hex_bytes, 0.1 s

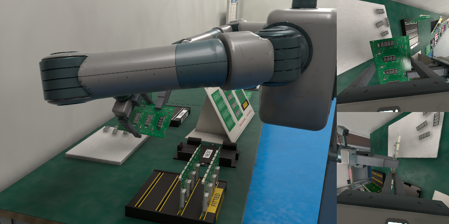R -29 363 1194, -31 71 -64, 32 71 63, 8. L -85 402 1180, 32 71 63, 31 -71 64, 121. Base. Camera 516, 0 30 95, 100 -1 0

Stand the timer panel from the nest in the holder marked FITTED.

800800800800800800FFF8037FE7FE7FD81180F000800800800
